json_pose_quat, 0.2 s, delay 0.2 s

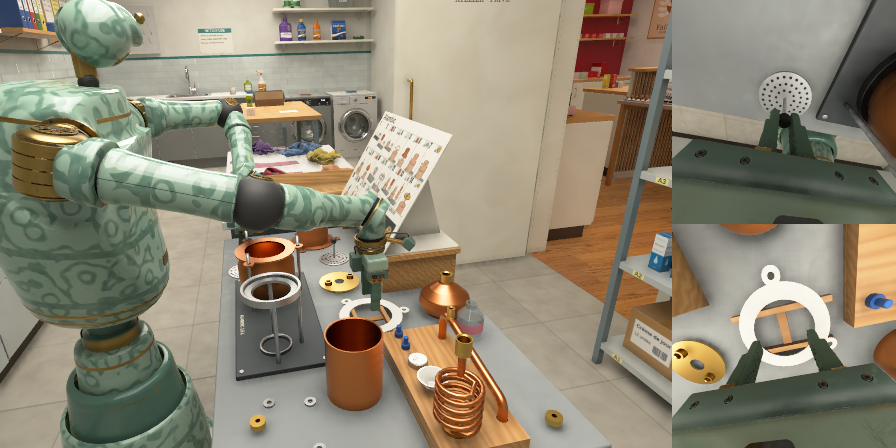R 606 -146 61, 0 0 -100, 0 -100 0, 62. L 322 183 65, -15 0 -99, -1 -100 0, 15. Base. Camera 355 -977 582, 19 91 -36, 98 -22 -3
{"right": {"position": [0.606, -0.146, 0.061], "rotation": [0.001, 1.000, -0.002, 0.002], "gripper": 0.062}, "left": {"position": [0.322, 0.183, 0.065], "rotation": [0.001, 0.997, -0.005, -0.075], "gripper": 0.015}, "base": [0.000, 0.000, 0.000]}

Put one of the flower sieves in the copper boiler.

{"left": {"position": [0.347, 0.176, 0.133], "rotation": [0.001, 0.997, -0.004, -0.073], "gripper": 0.000}}
